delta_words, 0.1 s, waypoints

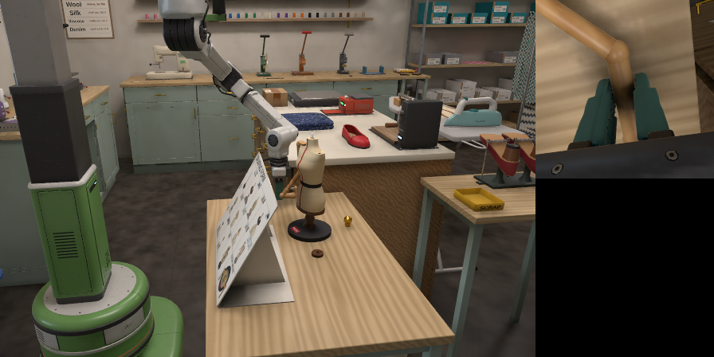R 36 621 1466, 0 100 0, -2 0 100, 22. Base. Camera 654, 0 35 94, 100 1 0

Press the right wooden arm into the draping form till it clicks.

R left 34 up 4 near 13 cw 9 close 22 B500500500
